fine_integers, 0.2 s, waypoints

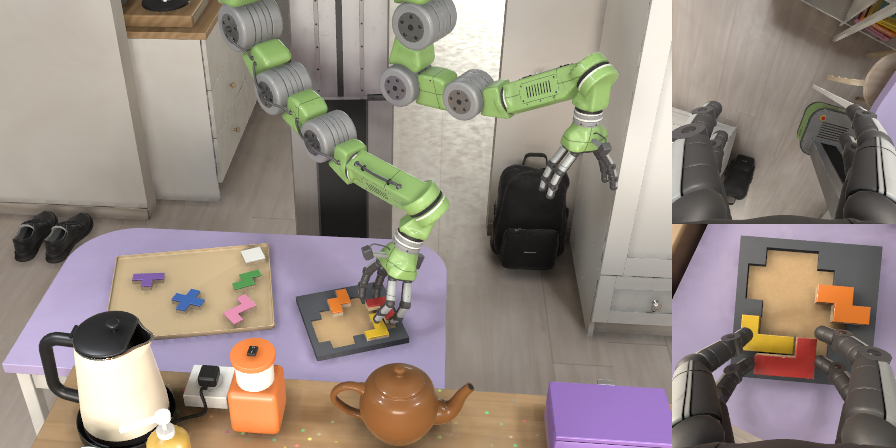R 569 85 52, 15 -38 -91, -93 -38 0, 65, tips 18 -40 147, 18 41 146, -18 42 146, -18 -41 146. L 348 527 203, 8 -1 -100, 25 -97 2, 126, tips 18 74 147, 18 -74 147, -18 -74 147, -18 74 147. Base. Camera 1949 56 1219, -82 -3 -57, -2 100 -3
56893,8468,5177,23764,-16005,5024,6474,1843,-4023,14655,1842,4051,14647,-1842,4182,14603,-1842,-4137,14624,34775,52707,20344,30981,4006,1184,12610,1844,7401,14657,1842,-7409,14653,-1842,-7409,14653,-1842,7409,14653,0,0,0

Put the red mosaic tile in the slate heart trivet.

56899,8459,5221,23756,-16009,5026,6496,1843,-4069,14654,1842,4116,14649,-1842,2984,14502,-1842,-2984,14525,34768,52696,20362,30990,4007,1205,12610,1844,7402,14656,1842,-7409,14653,-1842,-7409,14653,-1842,7410,14652,1,9,1
